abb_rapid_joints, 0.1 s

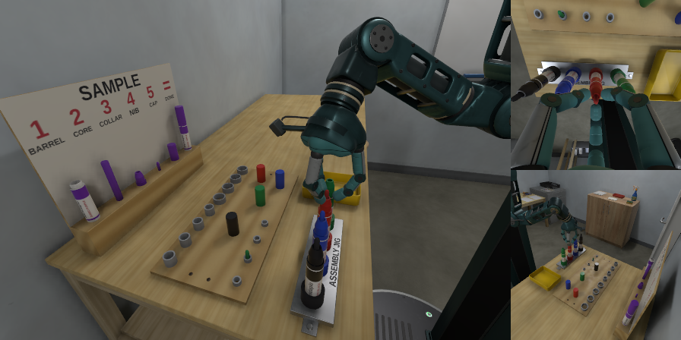R joints -20 -10 131 26 -89 144, 316 138 141, 0 0 -100, -45 -89 0, 20, tips 0 -18 152, 16 9 152, -16 9 152. Torso joints 805. Base. Camera 289 520 406, 35 -79 -50, -93 -36 -6
MoveAbsJ [-20.1,-10.2,130.9,26.0,-89.3,143.9], vmax, fine, tool0;
g_MoveTo 19.8;
Set_thumb [0.0,-18.5,152.1];
Set_index [15.8,9.1,152.1];
Set_middle [-15.5,8.9,151.7];
Set_torso [804.9];
Set_base [0.0,0.0,0.0];

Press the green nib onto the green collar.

MoveAbsJ [-20.1,-9.7,131.9,26.1,-90.7,144.6], vmax, fine, tool0;
g_MoveTo 15.3;
Set_thumb [0.0,-15.4,151.6];
Set_index [12.8,7.1,151.1];
Set_middle [-12.9,6.9,151.2];
Set_base [0.1,0.0,0.0];
